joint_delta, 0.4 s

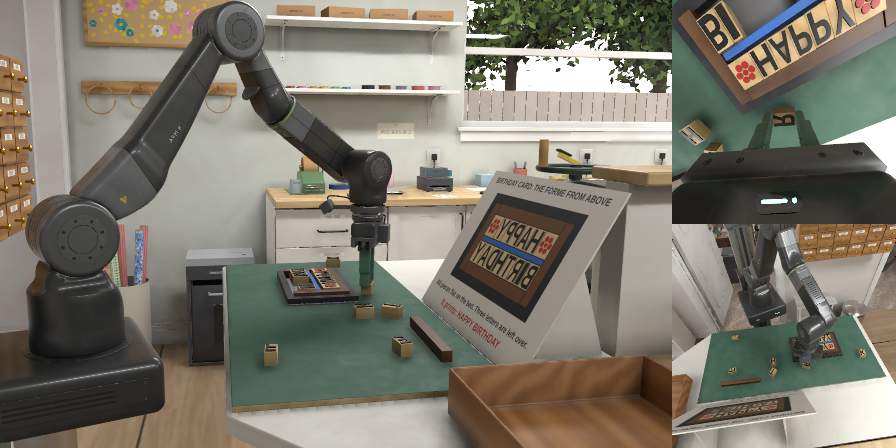R joints -9 47 77 0 56 -130, 615 21 44, 0 0 -100, 65 76 0, 33. Torso joints 482. Camera -27 -1054 355, 46 87 -16, 88 -47 0

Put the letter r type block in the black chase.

R492454506500539572492
